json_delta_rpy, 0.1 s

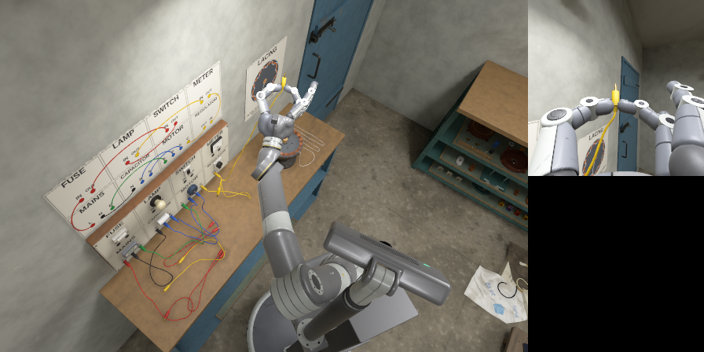R 595 16 1608, 76 -48 44, -54 -84 0, 5, tips 0 -16 159, 30 93 177, 0 12 162, -30 93 176. Base. Camera -119 443 2381, 47 -26 -85, -38 -92 7

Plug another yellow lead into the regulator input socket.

{"arm": {"position": {"x": -0.3, "y": -0.9, "z": 2.1}, "grip": 0.00}}
